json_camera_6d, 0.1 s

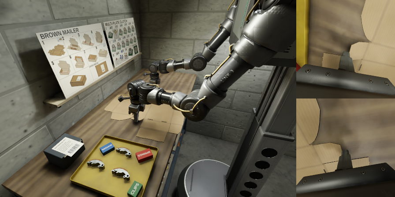R 51 -56 1225, 3 85 53, 29 -51 81, 0. L -68 120 870, -6 84 53, 29 -50 82, 0. Base. Camera 604, -3 -85 -52
{"right": {"position": [0.051, -0.056, 1.225], "rotation": [-0.956, -0.133, 0.262, 0.293, -0.511, 0.808], "gripper": 0.000}, "left": {"position": [-0.068, 0.120, 0.870], "rotation": [-0.956, -0.202, 0.214, 0.288, -0.497, 0.818], "gripper": 0.000}, "base": [0.000, 0.000, 0.000]}

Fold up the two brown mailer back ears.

{"right": {"position": [0.050, -0.054, 1.224], "rotation": [-0.957, -0.131, 0.260, 0.290, -0.506, 0.812], "gripper": 0.000}, "left": {"position": [-0.058, 0.084, 0.887], "rotation": [-0.951, -0.254, 0.179, 0.287, -0.499, 0.817], "gripper": 0.000}, "base": [0.000, 0.000, 0.000]}
